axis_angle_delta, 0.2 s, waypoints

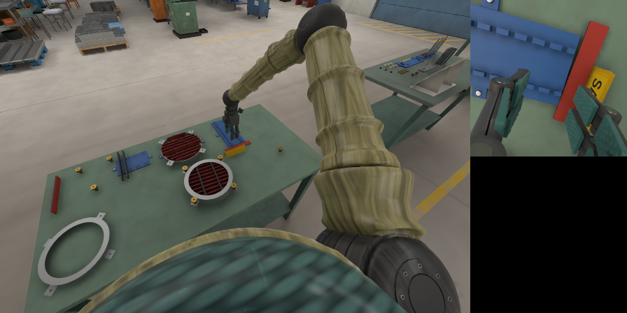R 840 -337 84, 0 0 -100, -100 -6 0, 55. Base. Camera 121 -32 776, 60 -27 -76, -41 -91 0

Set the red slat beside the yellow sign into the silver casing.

position: -1.7 -4.9 0.0; rotation: 0.21 0.13 -0.97 0.5
base: 0.0 0.0 0.0
